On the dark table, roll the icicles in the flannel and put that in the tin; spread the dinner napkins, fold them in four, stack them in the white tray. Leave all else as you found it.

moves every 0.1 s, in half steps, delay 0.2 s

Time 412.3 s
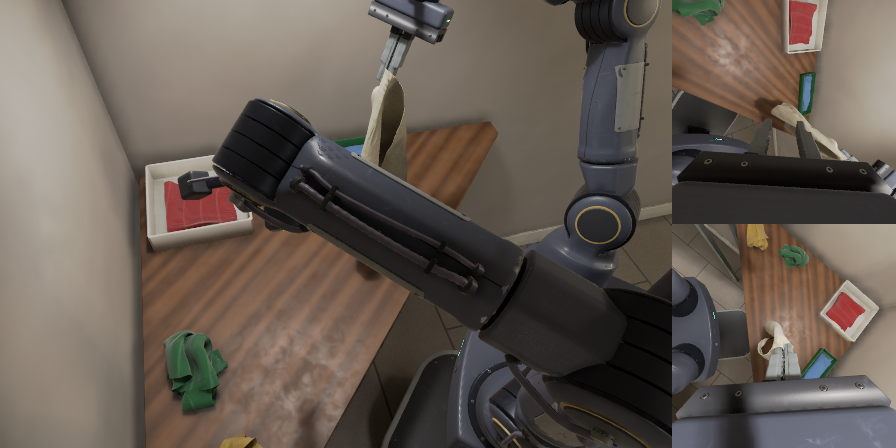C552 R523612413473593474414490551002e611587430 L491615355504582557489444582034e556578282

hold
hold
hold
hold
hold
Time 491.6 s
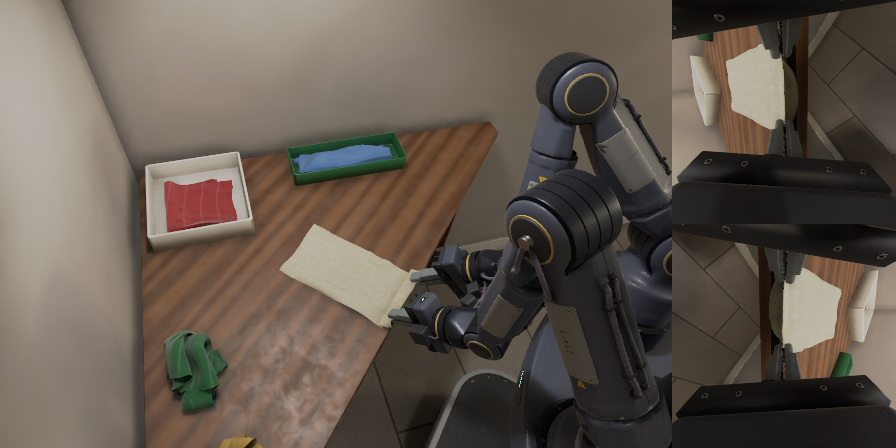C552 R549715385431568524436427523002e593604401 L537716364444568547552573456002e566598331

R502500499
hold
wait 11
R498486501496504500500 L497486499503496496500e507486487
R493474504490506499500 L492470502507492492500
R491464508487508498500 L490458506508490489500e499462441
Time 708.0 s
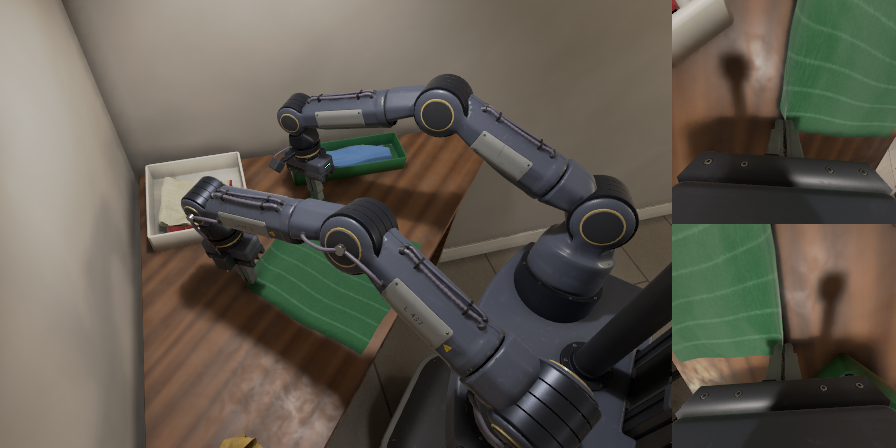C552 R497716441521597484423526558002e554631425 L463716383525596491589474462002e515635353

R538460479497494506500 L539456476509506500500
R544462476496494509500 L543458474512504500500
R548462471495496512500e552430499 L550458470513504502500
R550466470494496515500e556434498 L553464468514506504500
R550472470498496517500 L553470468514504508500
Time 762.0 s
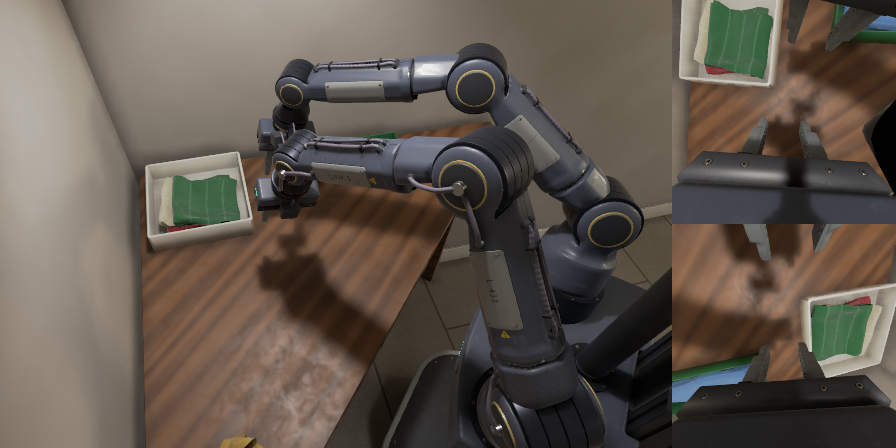C552 R476687433479598498404479480040e565608418 L476687398478595524594514530044e545594343

R547486499483514507500 L488486395494486489500e490480457
R547486499485514506500 L488486395496486489500e491484459
R545486496485514506500 L486486396496486489500
R546484493484514509500 L485486394494486489500
R545486491484514509500 L487488393494486489500
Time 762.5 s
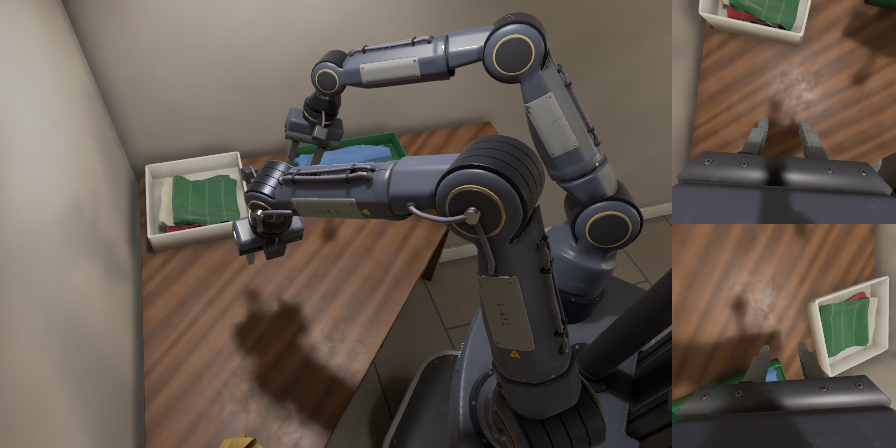C552 R488683433472595488404471495040e576600423 L473683373485597518591507541044e544588332

R542486489483514507500 L488492399496486489500
R534488488478512505500 L488498415496488493500
R530490488473508505500 L489502433498492496500e488500486
R527492487469506506500 L490504444498492496500
R525494487466504505500 L491506450497492499500
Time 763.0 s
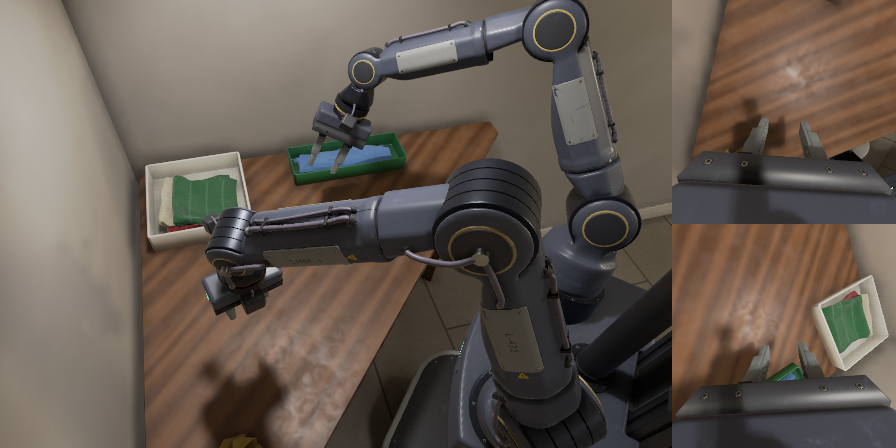C552 R499680431463590477407465513040e589593427 L468681345492599513585500552044e540586321

R524494485466504505500 L491508455497494499500
R524492485466504505500 L491508455497494499500
R522492481466504505500 L490510453497494499500
R522494481466504505500 L490512453
R521494480466504505500 L489512456500496500500
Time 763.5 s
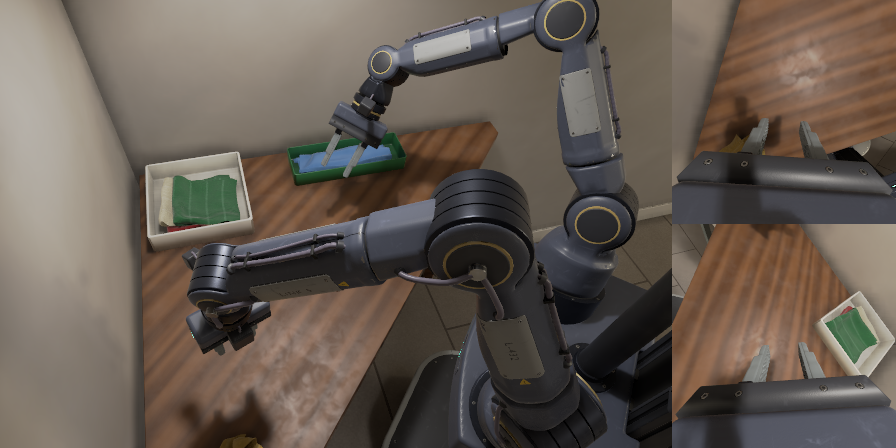C552 R506678427457575451410468530040e598596438 L465684330493599510581500558044e536586317

R521492480466504505500 L491510455499492498500
R522492479466504505500 L490510453497492499500
R522492479464504506500e512518523 L489512451497494499500
R520494478464506506500 L490512453500494500500
R520494478466506505500 L490512453500494500500
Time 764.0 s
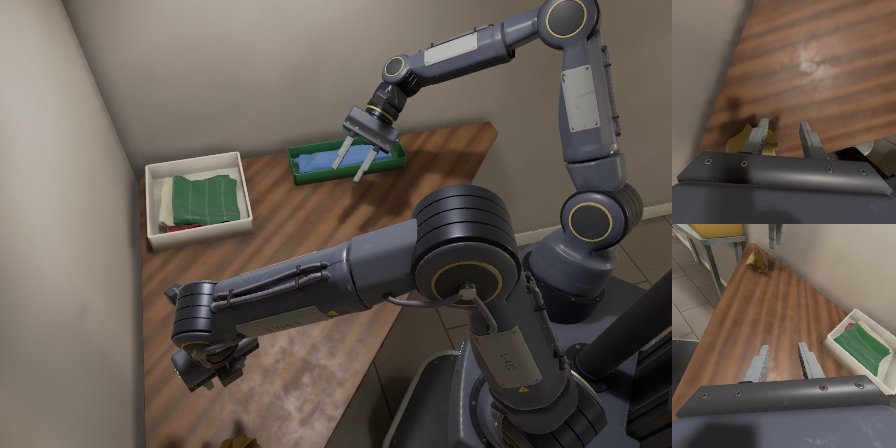C552 R511676421451554431413476543040e603601445 L462687318494599508578500563044e532588313

R522494479467504507500 L490512453497494499500
R522492479467504507500 L491512455497496499500e481514499
R521494480466504505500 L491512455497494499500
R521494480466504505500 L489510456
R521494480466504505500 L488510454500494500500
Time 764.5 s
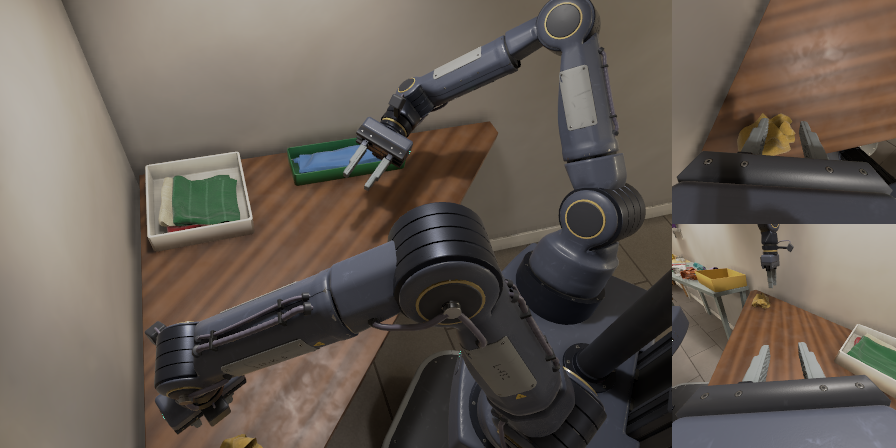C552 R516675416446530422416486553040e606606450 L459691306495600507575500566044e528590311

R519494481469504506500 L492510456499494498500
R516494484475504504500 L495508466497496499500
R511496492483502502500 L495504478
R506496494 L499502489500498500500
R503498496498500501500
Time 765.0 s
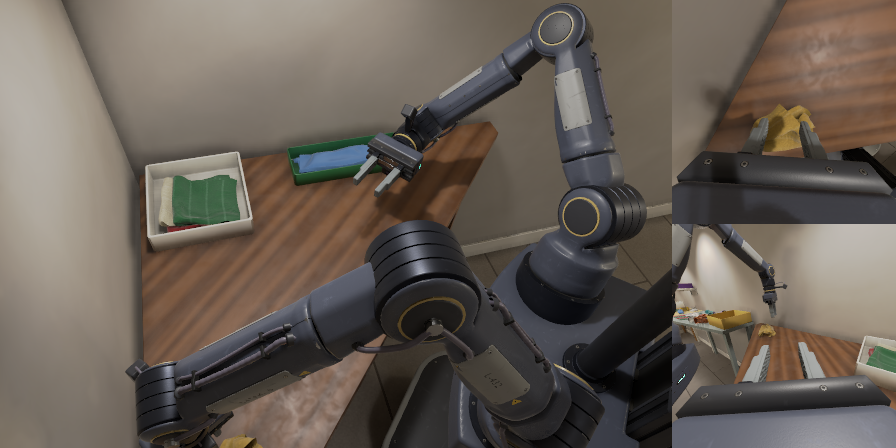C552 R521674411441503419419499559040e609614457 L456694295495600505571500570044e524593307

R502498499 L502498499
hold
hold
hold
hold
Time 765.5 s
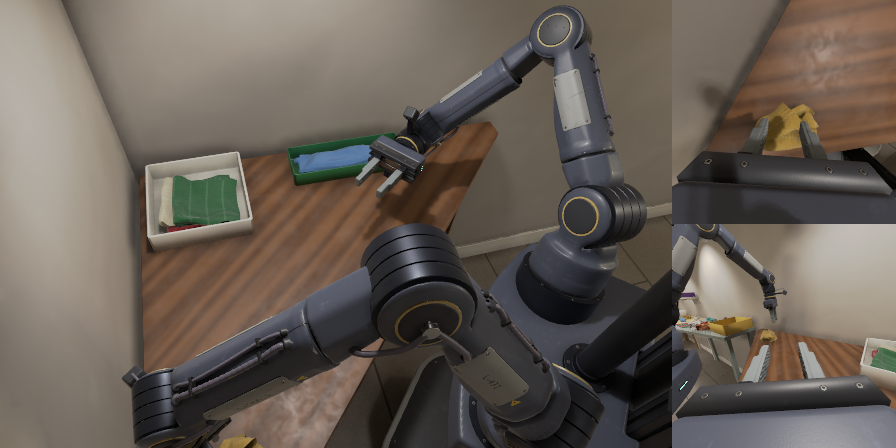C552 R521673411441500419419500559040e609615458 L456694294495600505571500571044e523594307

hold
L503498501
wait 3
L501506497500494500506
L499514498499486498500
L499522498498478496500
L497528499498472496500
L496532497498468496500
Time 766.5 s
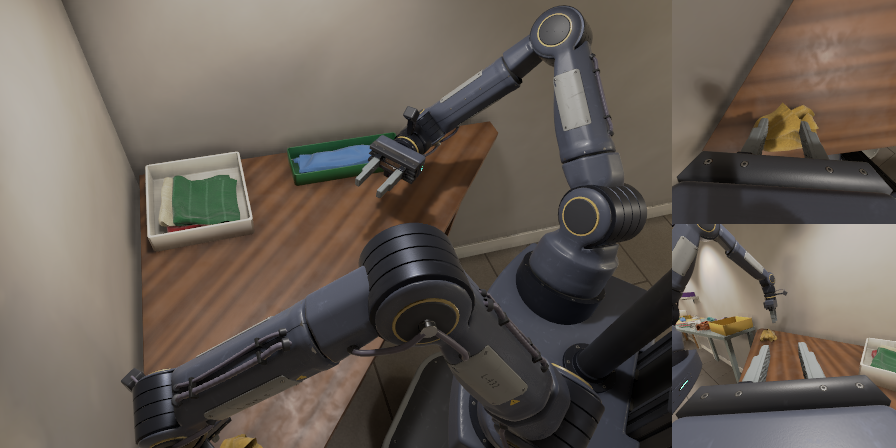C552 R521673411441500419419500559040e609615458 L456695294496600504567500574051e522595308

L496532497496468497500
L497530499495470496500
L498528501498472496500
L499526498499480498500e482522517
L501524497499490498500e484520513
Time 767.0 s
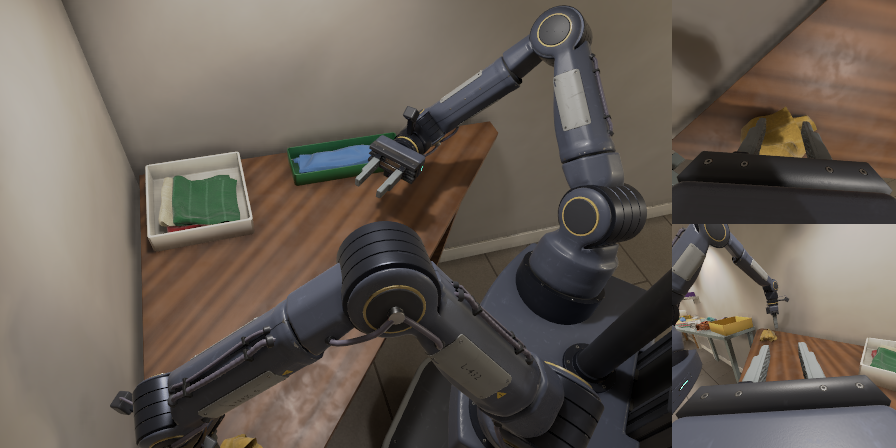C552 R521673411441500419419500559040e609615458 L454705293499600500541500591050e516602314

R502500499 L499524498e485518506
L499528498e488516502
L502528499e488516502
L504528498
L502524499
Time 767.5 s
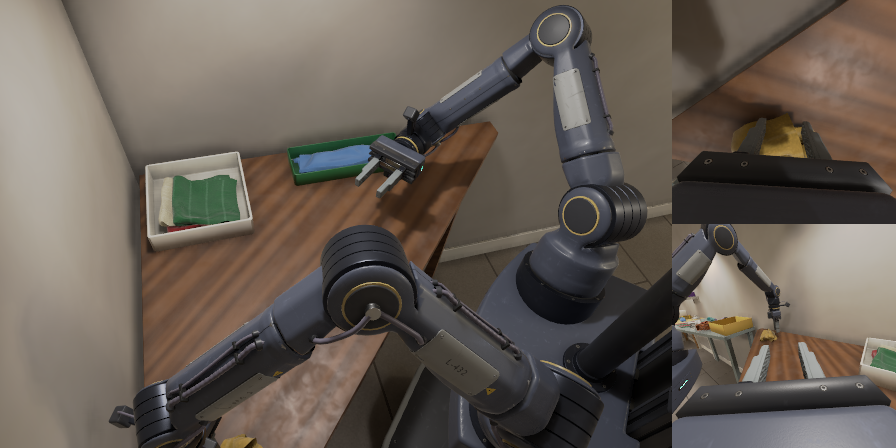C552 R521673411441500419419500559040e609615458 L454713293500600500534500594050e512607316

L502520499
L502514499
L502512499
L502512499
L502510499
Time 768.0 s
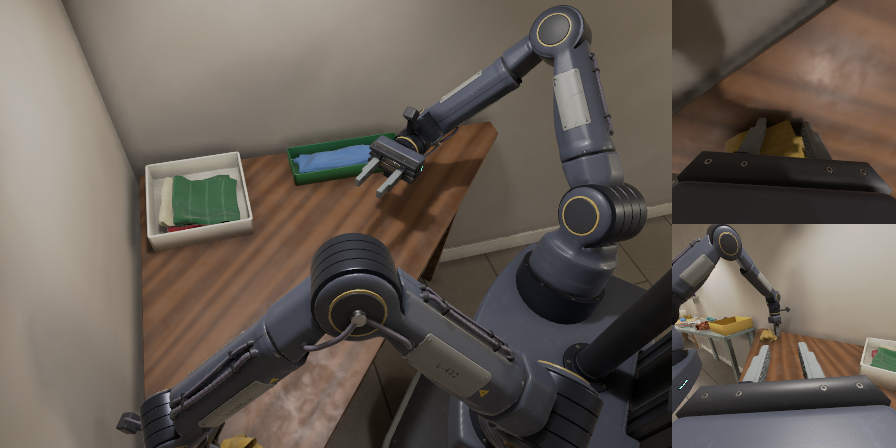C552 R521673411441500419419500559040e609615458 L454719293500600500534500594050e510610316

hold
L500500500
hold
hold
L504498498501500502497
L504498498501500502496
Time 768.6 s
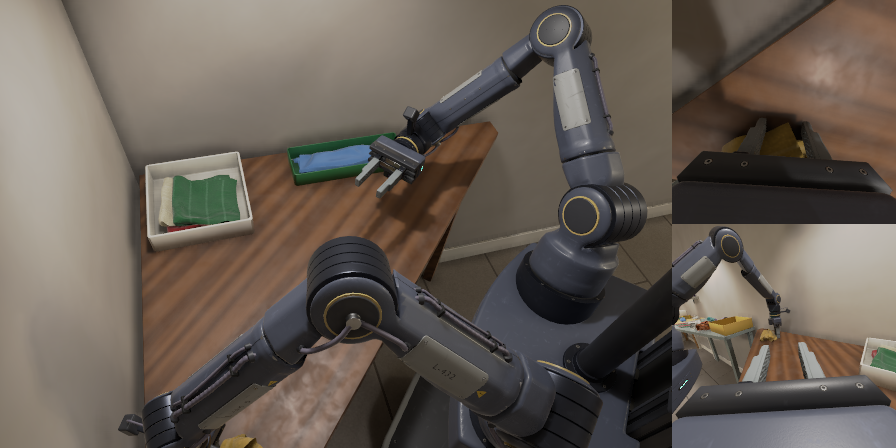C552 R521673411441500419419500559040e609615458 L454721293500600500534500594050e509611316

L504500500500500500508
L504500500
L506498499500500500497
L505498497
hold
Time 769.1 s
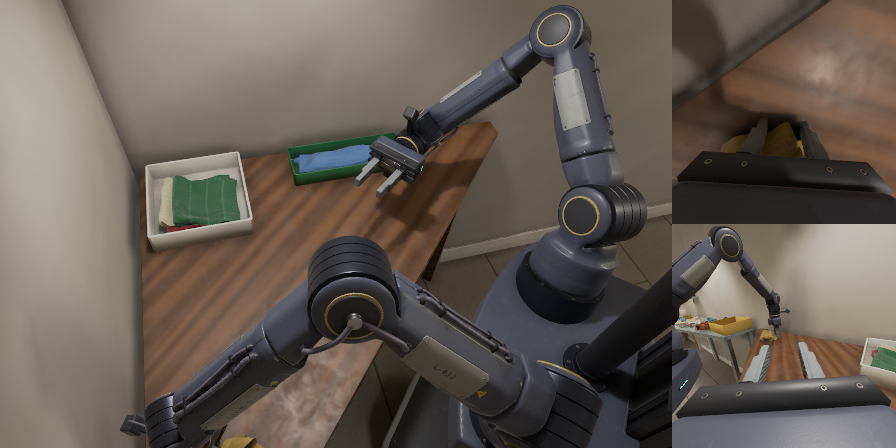C552 R521673411441500419419500559040e609615458 L455721293500600500534500594046e509610315

L504500500500500500497
hold
L502498499500500500497
hold
L502498499500500500497
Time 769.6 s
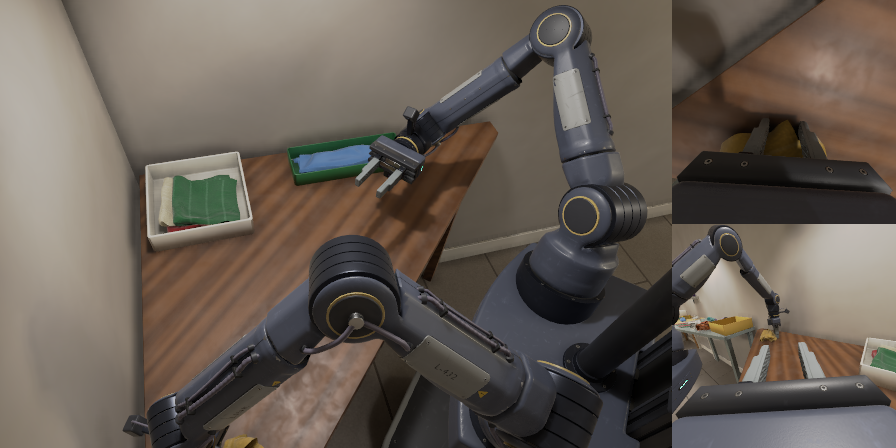C552 R521673411441500419419500559040e609615458 L455721293500600500534500594039e509610315

hold
L502498499500500500497
hold
L502500499500500500497
hold
